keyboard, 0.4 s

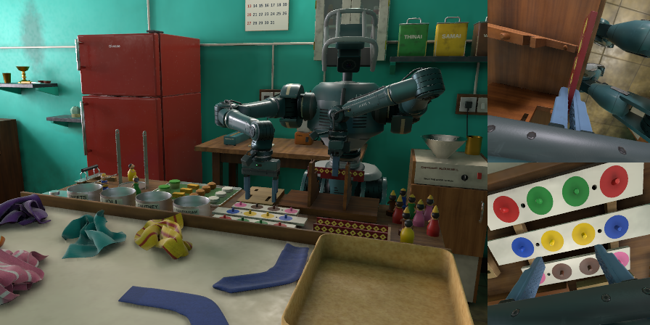R 56 395 1258, 0 100 0, -94 0 34, 76. L 330 365 1452, -1 100 0, 34 1 94, 5. Base. Camera 475, 0 22 98, 100 -1 0

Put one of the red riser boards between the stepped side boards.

L> a3 f9 x5
